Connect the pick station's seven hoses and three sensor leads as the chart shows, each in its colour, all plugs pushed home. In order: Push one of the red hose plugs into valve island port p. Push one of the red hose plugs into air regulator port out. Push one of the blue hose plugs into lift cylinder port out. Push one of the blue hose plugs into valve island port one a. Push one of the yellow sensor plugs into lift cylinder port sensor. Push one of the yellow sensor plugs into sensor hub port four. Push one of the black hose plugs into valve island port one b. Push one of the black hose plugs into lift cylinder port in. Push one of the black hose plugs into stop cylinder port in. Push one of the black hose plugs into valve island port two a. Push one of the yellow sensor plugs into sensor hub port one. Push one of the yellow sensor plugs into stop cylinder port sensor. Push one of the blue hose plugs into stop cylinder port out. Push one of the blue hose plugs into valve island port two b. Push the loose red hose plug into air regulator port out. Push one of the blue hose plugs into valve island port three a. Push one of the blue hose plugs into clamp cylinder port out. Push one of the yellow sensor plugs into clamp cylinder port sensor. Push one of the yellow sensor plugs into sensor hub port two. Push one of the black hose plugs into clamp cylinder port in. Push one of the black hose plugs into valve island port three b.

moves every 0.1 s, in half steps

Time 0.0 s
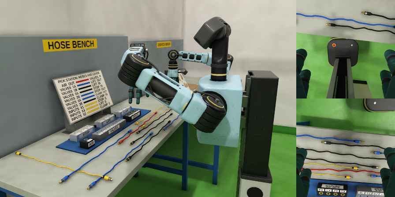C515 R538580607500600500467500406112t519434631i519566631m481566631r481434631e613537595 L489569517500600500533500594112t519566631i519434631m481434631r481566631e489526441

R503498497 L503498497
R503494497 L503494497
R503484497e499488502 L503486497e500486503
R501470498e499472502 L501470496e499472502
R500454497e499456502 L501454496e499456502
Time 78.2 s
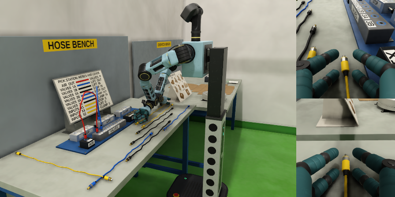C515 R538637746540539583590500457019t519482631i519518631m481518631r481482631e547554734 L481637628451539422415500553019t519518631i519482631m481482631r481518631e496554628

hold
R501500498i500496500m500495500 Lt500494500i500505500m500505500r500495500
Rt500504500i500496500m500494500r500506500 Lt500496500i500504500m500505500r500494500
Ri500496500 Lt500497499i500505499m500504499r500495499
Rt500501500i500499500m500496499r500502499 Lt500490496i500514494m500513495r500485494
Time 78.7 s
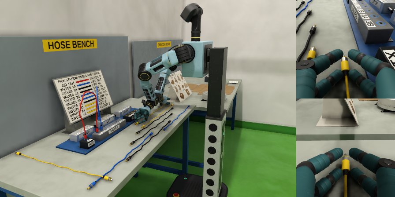C515 R538637746540539583590500457007t519489631i519512631m481516632r481487632e547554734 L480637628451539422415500553004t519510631i519490631m481489631r481513631e495554628

R502502501t500506498i500492497m500489496r500509496 Lt500499500i500501500m500501500r500497499
Rt500511495i500484493m500480492r500518492 Lt500502501m500500501r500499500
Rt500514494i500479490m500476489r500521490
Rt500509496i500485493m500481491r500517492 Lm500500501r500499501
Rt500495502i500505503m500499501r500497502
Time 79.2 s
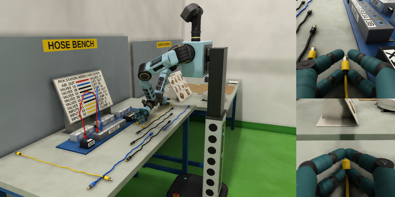C515 R538637746540539583590500457000t519494629i519505628m481511630r481492629e547554734 L481637628451539422415500553004t519510631i519490631m481489631r481511631e495554628

Rr500496502 L501500498
Rr500496502
Ri500503501 Lm500501500
Rr500498501
hold
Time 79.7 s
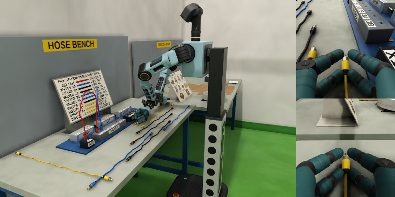C515 R538637746540539583590500457005t519489631i519510631m481511631r481489631e547554734 L481637628451539422415500553004t519511631i519490631m481489632r481511632e495553628

Lr500498499
Rr500499501
Lt500518500i500490500m500508497r500492497
Lm500512495r500488495
Rm500498500 Li500490500m500515494r500485494
Li500488500m500516492r500483492
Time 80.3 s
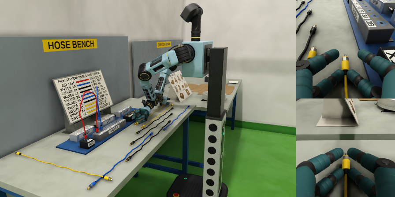C515 R538637746540539583590500457005t519489631i519511631m481511631r481489631e547554734 L481637628451539422415500553029t519527631i519482631m481490631r481510631e495554628

Li500490500m500517492
Lr500483492
hold
Rm500498499 Lm500517491
hold
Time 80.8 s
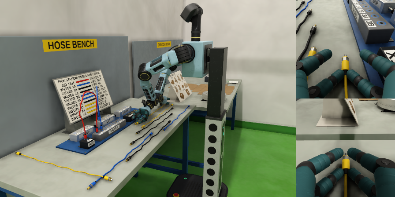C515 R538637746540539583590500457005t519489631i519511631m481511632r481489632e547554734 L481637628451539422415500553040t519529631i519472631m481491631r481509631e495554628

Rr500499500
Rr500499500
Rr500499500
Rr500501500
Rr500501500
Rt500482501i500510500m500492498r500508498
Rt500482500m500488496r500512496
